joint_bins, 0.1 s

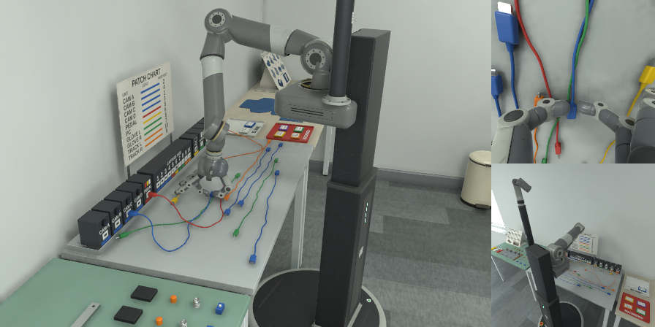R joints -4 74 35 122 -127 51 97, 372 230 13, 14 -7 -99, 92 37 10, 11, tips 0 -17 155, 30 123 159, 0 17 160, -30 122 159. Torso joints 948. Base. Camera -506 1521 820, 45 -80 -40, -87 -50 1

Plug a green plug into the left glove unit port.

128 128 128 126 131 127 125 22 128 128 128 128 129 127 128 128 128 128 128 128 128 128 128 128
